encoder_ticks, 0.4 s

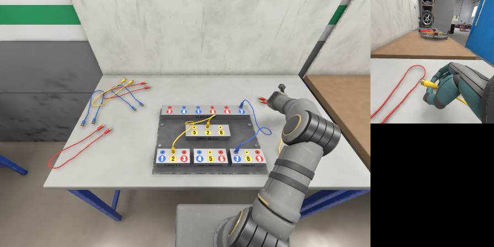R joints 37 52 19 74 95 -46 -22, 595 -356 63, 61 -26 -75, -40 -92 -1, 3, tips 14 27 90, 16 48 91, 5 37 55. Torso joints 523. Base. Head 0 50. Camera 17 158 651, 64 0 -77, 0 -100 0
2463,2643,2262,2884,3123,1521,1802,3,14,27,90,16,48,91,5,37,55,523,0,0,2048,2049,2617

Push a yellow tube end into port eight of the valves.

2464,2638,2264,2884,3127,1519,1796,0,15,32,88,16,42,88,6,38,53,523,0,0,2048,2048,2617
